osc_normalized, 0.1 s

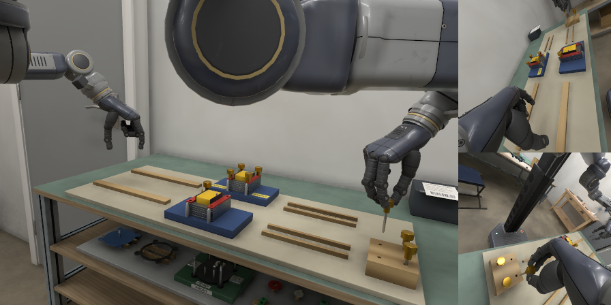R 436 -360 134, -2 -1 -100, -65 76 0, 11, tips 15 32 124, 24 59 126, 5 57 125, -10 42 56, -22 42 51. L 435 298 145, 0 -1 -100, -64 77 0, 46, tips 15 -5 125, 15 -88 126, 7 -43 74, -10 -40 66, -22 -39 60. Base. Camera -157 -336 329, 86 45 -23, 47 -88 4

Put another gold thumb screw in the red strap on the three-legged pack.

[0.000, 0.000, 0.000, 0.000, 0.000, 0.000, 1.00, 0.000, 0.000, 0.000, 0.000, 0.000, 0.000, 0.000, 0.000, 0.000, 0.000, 0.000, 0.000, 0.000, 0.000, 0.000, 0.000, 0.000, 0.000, 0.000, 0.000, 0.000, 0.06, 0.000, 0.000, 0.000, 0.000, 0.000, 0.000, 0.000, 0.000, 0.000, 0.000, 0.000, 0.000, 0.000, 0.000, 0.000, 0.000, 0.000, 0.000]
